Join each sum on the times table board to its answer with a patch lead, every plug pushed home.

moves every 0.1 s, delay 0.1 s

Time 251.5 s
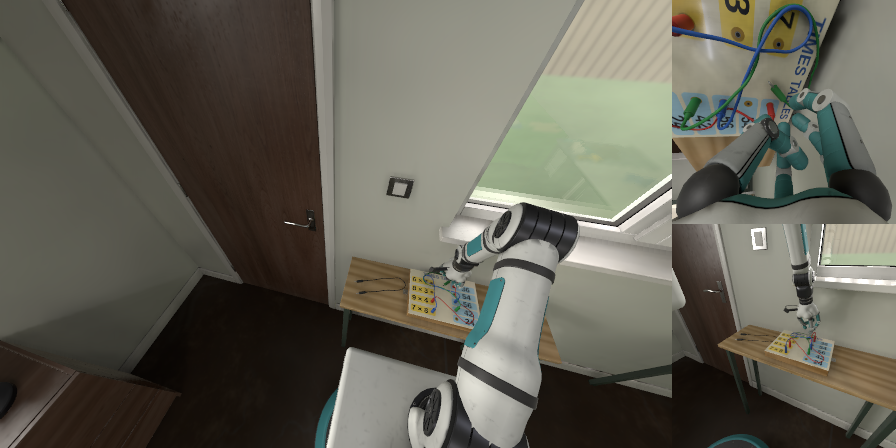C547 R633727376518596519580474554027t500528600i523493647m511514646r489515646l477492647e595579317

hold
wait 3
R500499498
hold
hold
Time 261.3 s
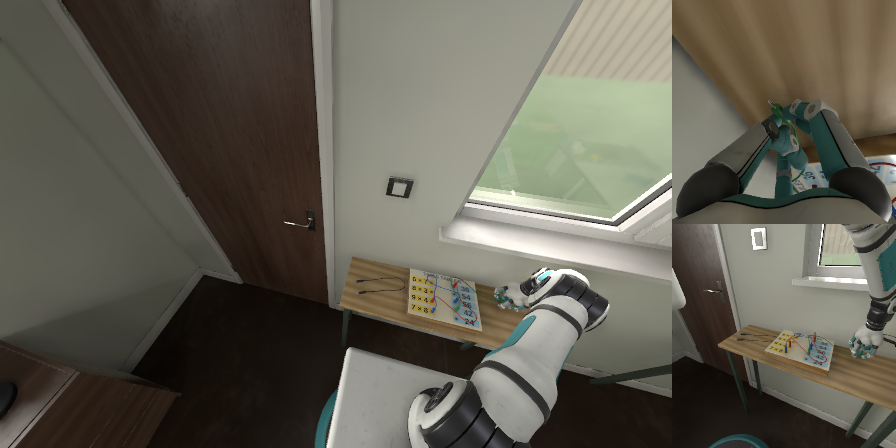C547 R693744354502599512400501505035t500528600i509498643m514519646r486519646l488498644e627619299

R502508498
R500507499
R500504499
R500502499
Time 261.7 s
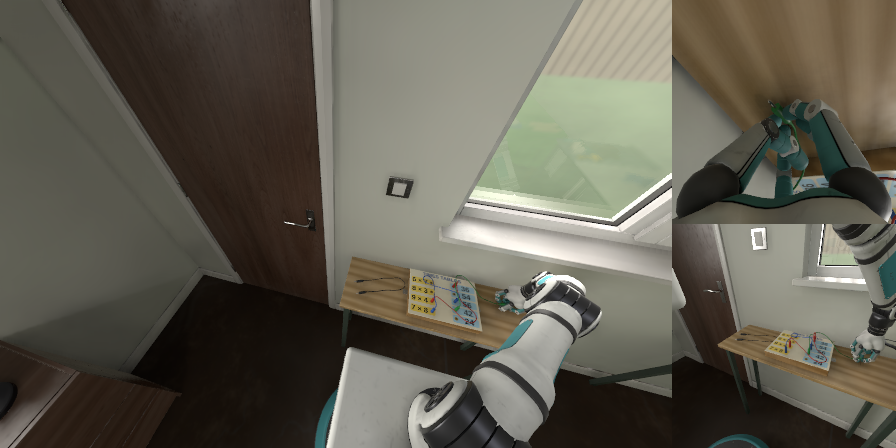C547 R695748353502599512400502505035t500528600i509498643m514519646r486519646l488498644e627624299

hold
hold
hold
hold
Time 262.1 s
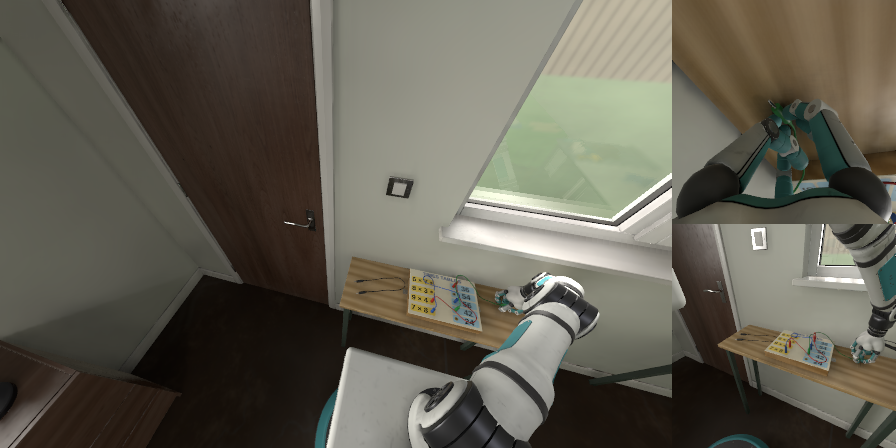C547 R695748353502599512400502505035t500527600i509498643m514519646r486519646l488498644e627624299

Ri507498500l493498500
hold
Ri507498500
Ri507498499l493498499
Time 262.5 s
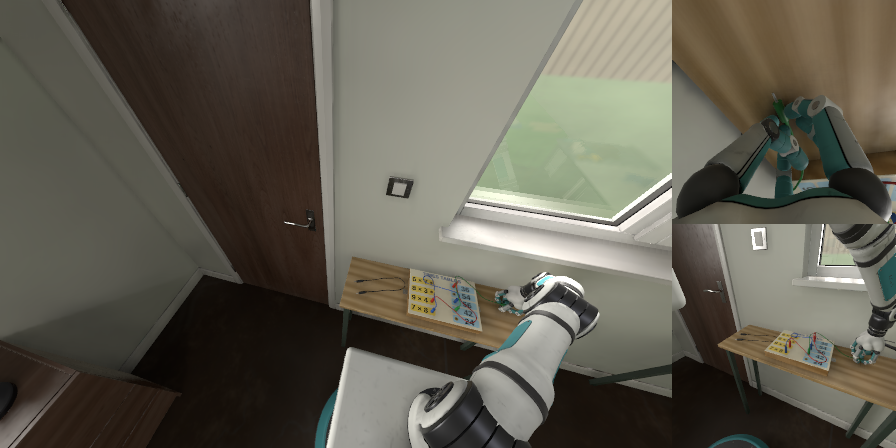C547 R695748353502599512400502505035t500528600i515496643m514519646r486519646l483496644e627624299

Ri507497499l493497499
Ri508497501l494497501
Ri506497502l496498502
Ri503499502
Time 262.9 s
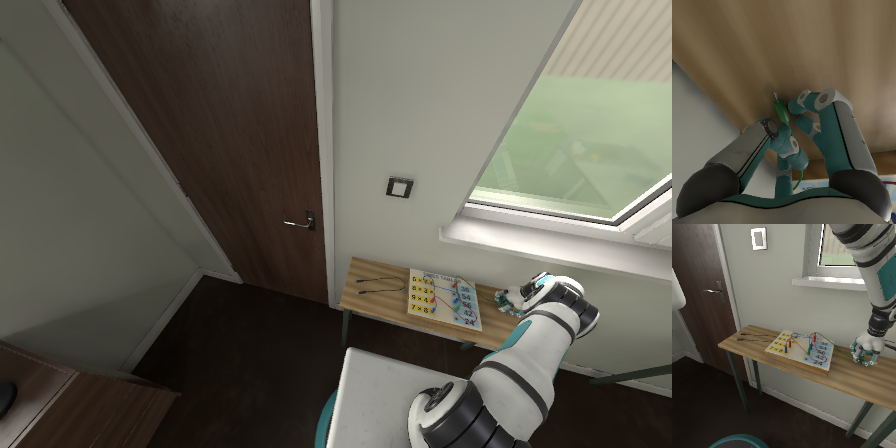C547 R695748353502599512400502505035t500528600i523493643m514519646r486519646l476493644e627624299

hold
Rl500500501
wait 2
R498493499
R498487499
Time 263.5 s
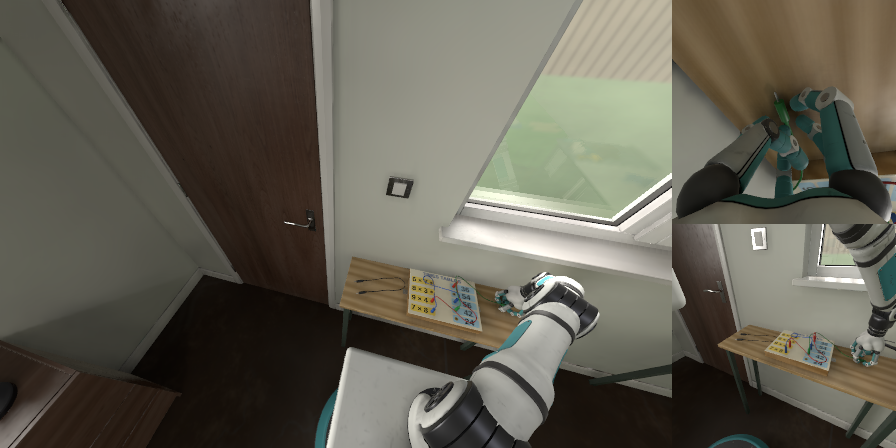C547 R695747353502599512400502505035t500528600i524493644m514519646r486519646l476493645e627623299

R498486500495503497500i500500501
R497490500489507492500i500499502l501499501
R495493501486509488500
R494493501486510484500
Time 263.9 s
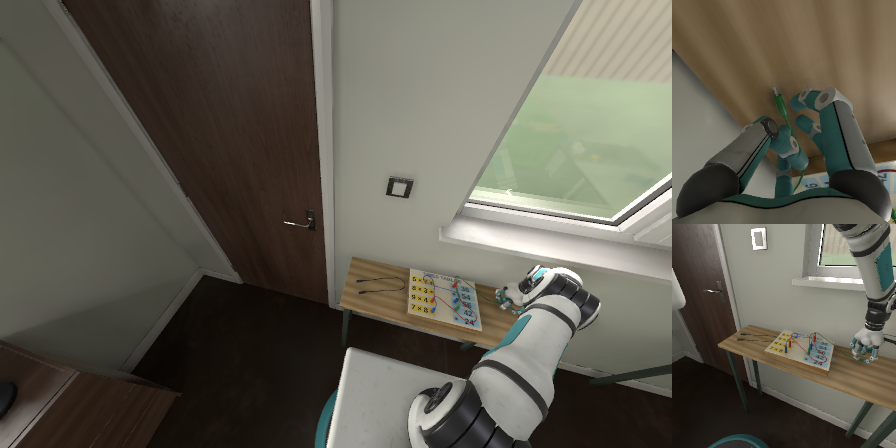C547 R694743353512599498402513512035t500528600i524492646m514519646r486519646l476492646e624618303

R494494500487510481500
R493495500489509480500
R492495499493508479500
R500499498500500500500
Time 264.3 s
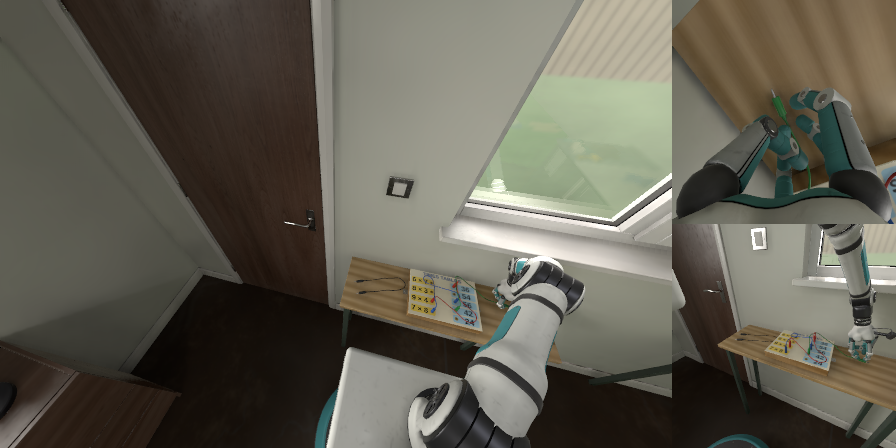C547 R694742352526596487406528518035t500528600i524492646m514519646r486520646l477492646e620616308

hold
hold
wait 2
Rm497495500r503495500
hold
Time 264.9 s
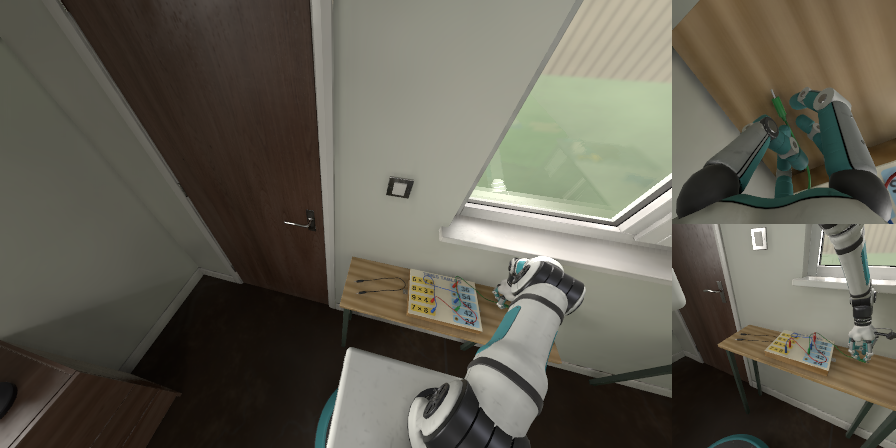C547 R694742352525596487406528518035t500528600i524492646m514519646r486519646l477492646e620616307

Rm497496500r503496500
hold
hold
hold
hold
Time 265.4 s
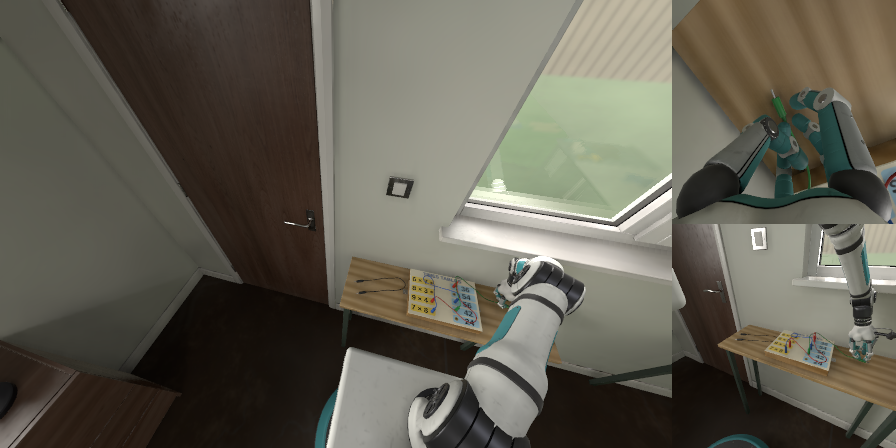C547 R694742352525596487406528518027t500528600i524492646m511515646r489515646l477492646e620616307

hold
hold
R498499498500501496500
R497499497499502493500
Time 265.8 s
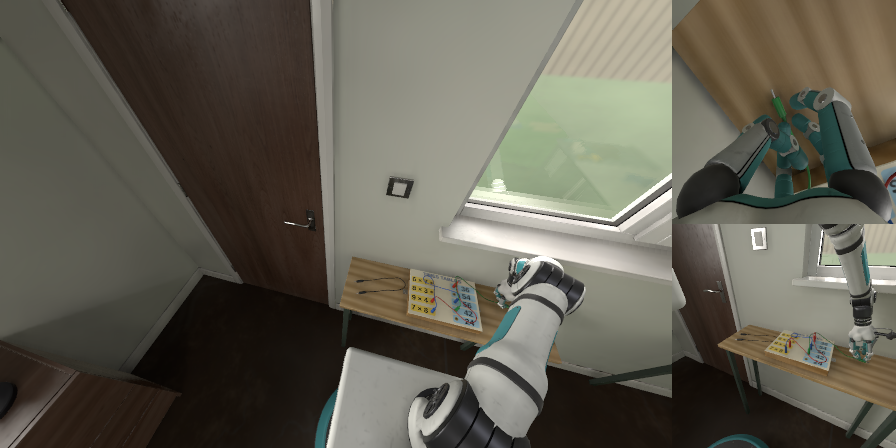C547 R694742352526596487406528518027t500528600i524492646m511515646r489515646l477492646e620615308

R497500497499502490500
R497500498499502488500
R497499500499503487500
R498499502499503486500
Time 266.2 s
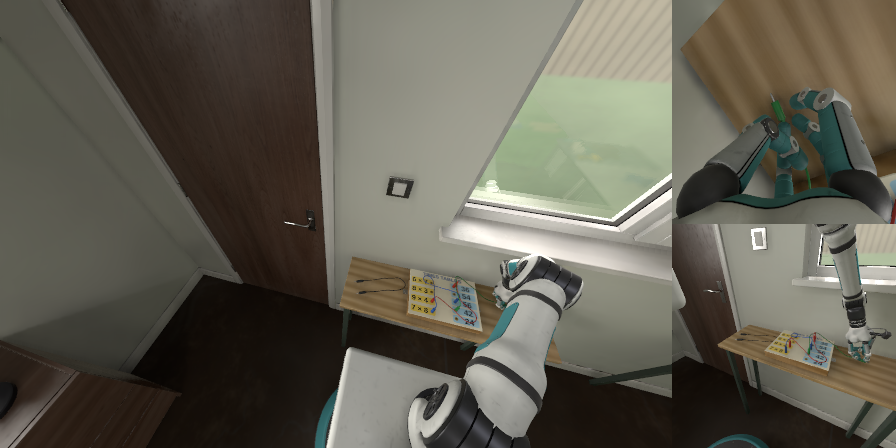C547 R693742351540590484412542521027t500528600i524492646m511515646r489515646l477492646e617613311

R498500503499502486500
R498501505499502487500
R500500506499503488500
R500500506500502490500
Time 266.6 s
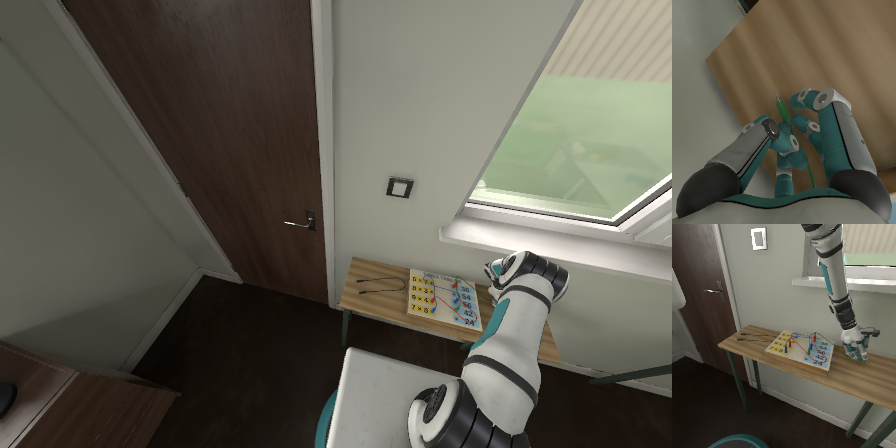C547 R693743353556581481422559523027t500528600i524492646m511515646r489515646l477492646e613616314

R500504503500501494500
R499508500
R499510499
R500507500
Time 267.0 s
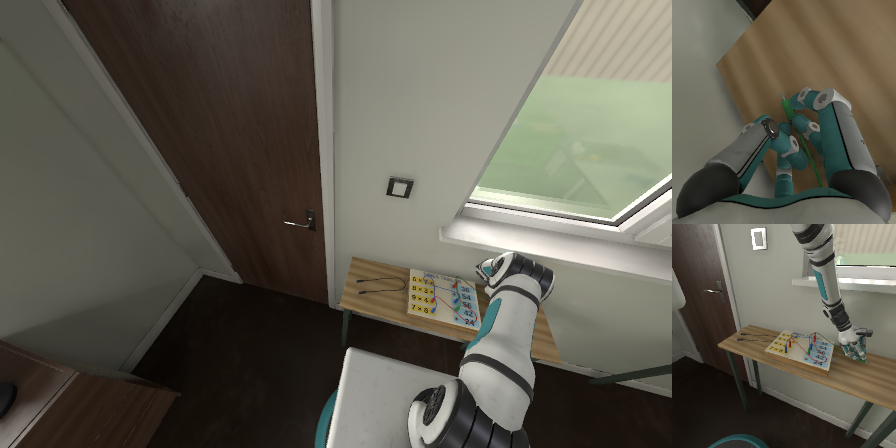C547 R694745354561577480427564524027t500528600i524492646m511515646r489515646l477492646e612621315

R500505500
R499504499
hold
Rm500501501r500501501
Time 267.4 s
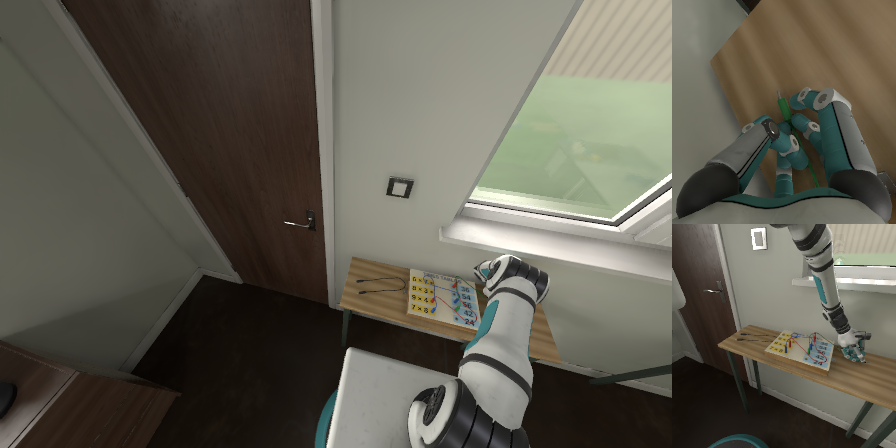C547 R694747355561576480427564524026t500527600i524492646m511514646r489514646l477492646e612623315

Rm500502501r500503501
Rm500504502r500504502
Rm494495499r506495499
Rm492492496r508492496
Rm493493496
Rm495497497r505497497
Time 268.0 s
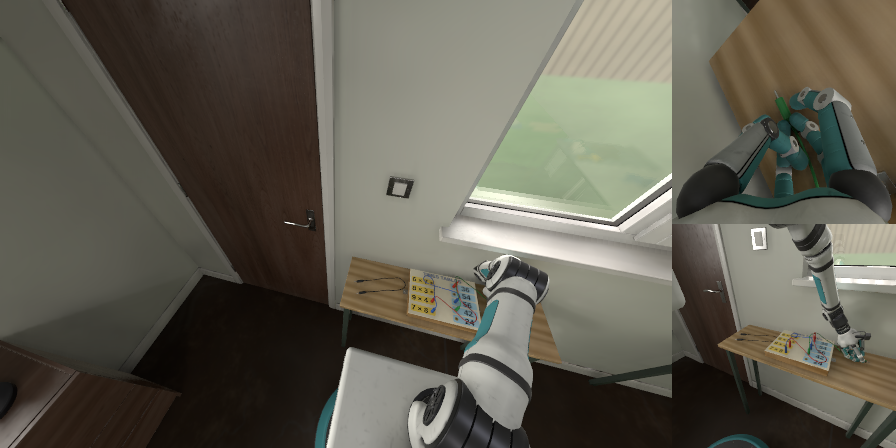C547 R694748355561577480427564524020t500528600i524492646m509509646r491509646l477492646e612623315

Rm496501499r504501499
hold
hold
hold
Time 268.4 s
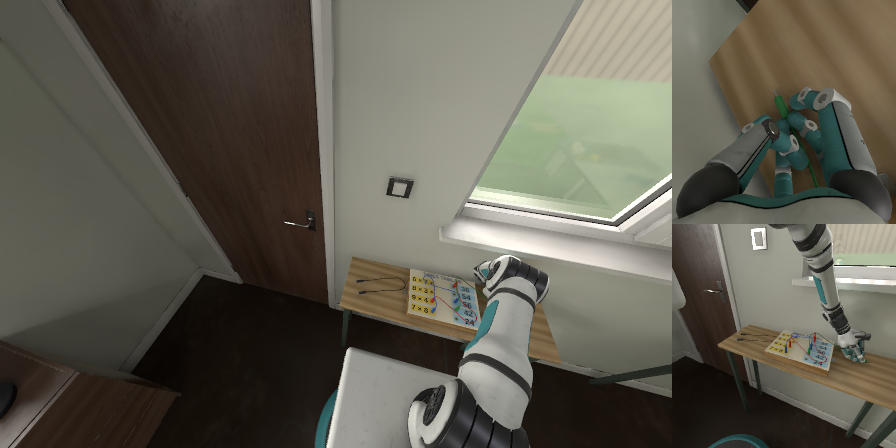C547 R694748354561577480427564524020t500528600i524492646m509509645r491510646l477492646e612623315

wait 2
Rm491491493r509490493
Rr510490492
Rr509492493
Rm492498497r508499497
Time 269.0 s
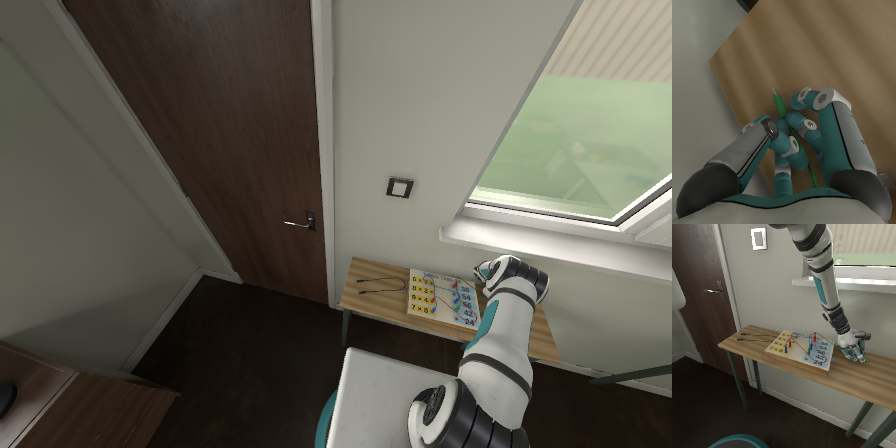C547 R694748354561577480427564524015t500528600i524492646m509504643r492503643l477492646e612623315

Rm492501498r507502498
Rr507502499
hold
hold
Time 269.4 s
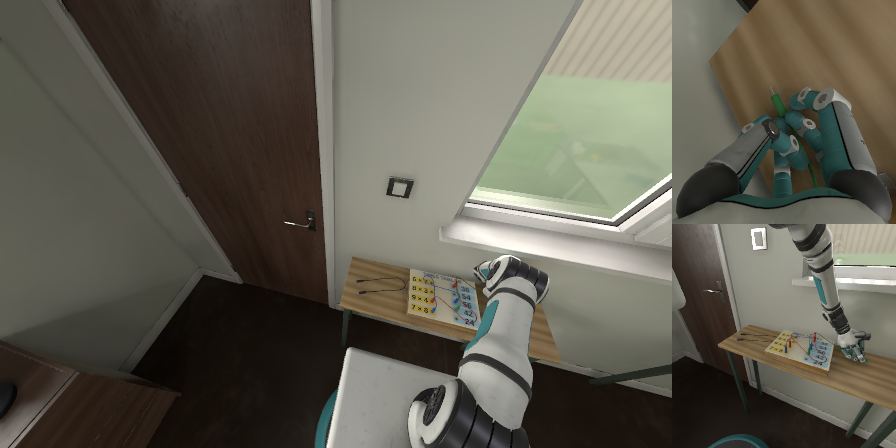C547 R694748354561577480427564524015t500528600i524492646m508505643r491505644l477492646e612623315

hold
R499497499
R499495499
R500491499
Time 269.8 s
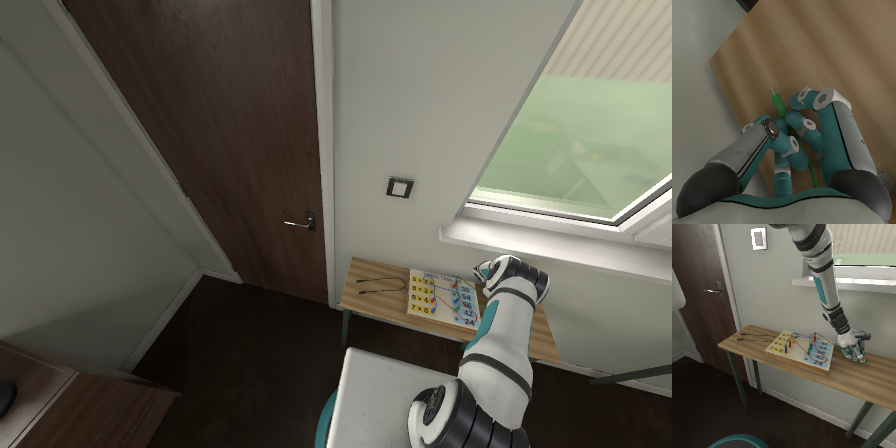C547 R694747354561577480427564524016t500528600i524492646m508505644r491505644l477492646e612622315

R499487498
R496482491499501501500
R492478484498502502500
R489475483503506504500
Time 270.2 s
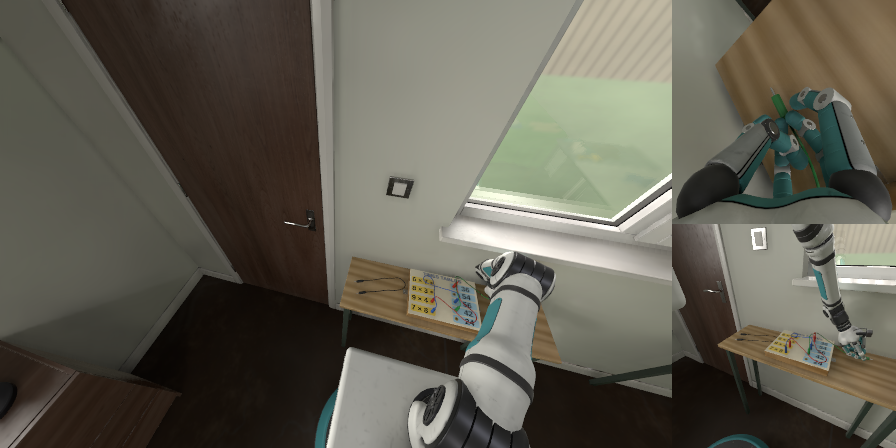C547 R692741352560577479427564524016t500527600i524492646m508505644r491505644l477492646e612613315

R487475486509510506500
R486477489512512506500
R485480492512512506500
R485482495512512506500
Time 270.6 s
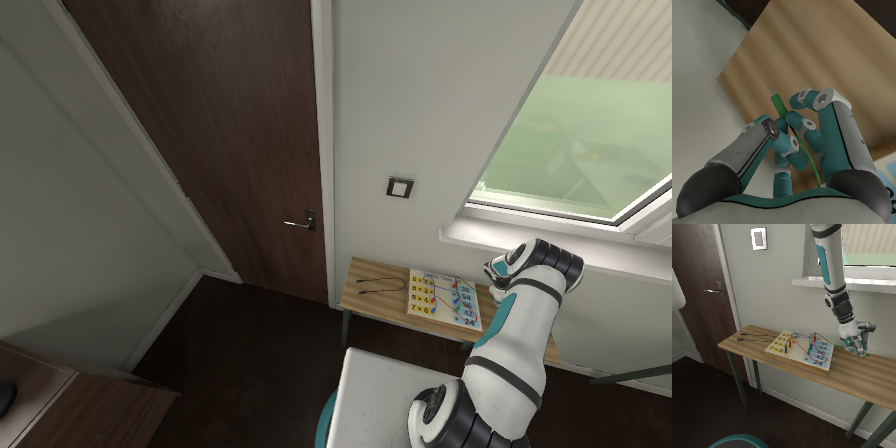C547 R687732347552584482427554542016t500528600i524492646m508505644r491505644l477492646e613597311

R485483497513512506500
R484485498513513505500
R484486499513513505500
R484487500513512505500
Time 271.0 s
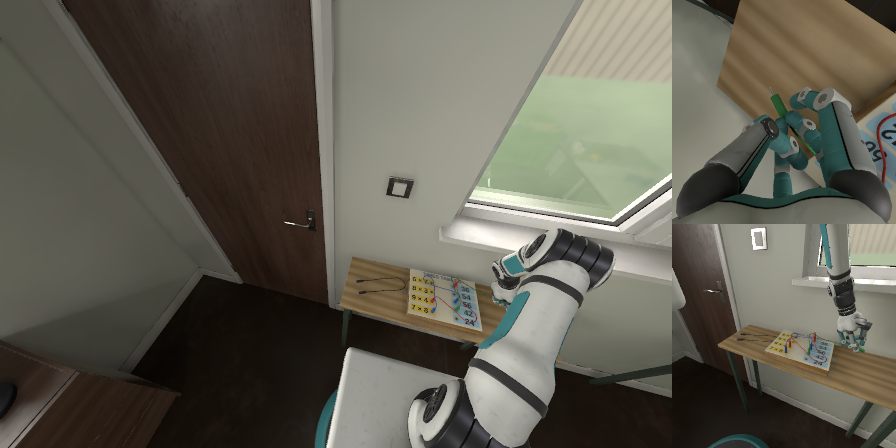C547 R680725347543590490433539564016t500528600i524492646m508505644r491505644l477492646e611586308

R485487500512512505500
R484488501512513505500
R484489502512513505500
R483489502512513505500
